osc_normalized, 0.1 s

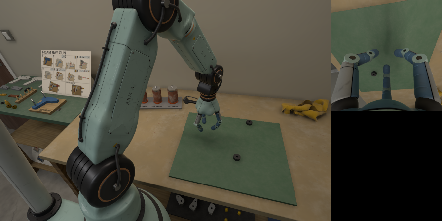R 398 -193 97, 1 0 -100, 80 -60 0, 42, tips 0 -29 147, 25 14 147, -25 14 146. Base. Camera -204 -253 664, 73 29 -62, 30 -95 -9

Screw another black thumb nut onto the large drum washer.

[-0.072, -0.125, -0.020, 0.000, 0.001, 0.104, 0.41, 0.000, 0.000, 0.000, 0.000, 0.000, 0.000, 0.000, 0.000, 0.000, 0.000, 0.000, 0.000]
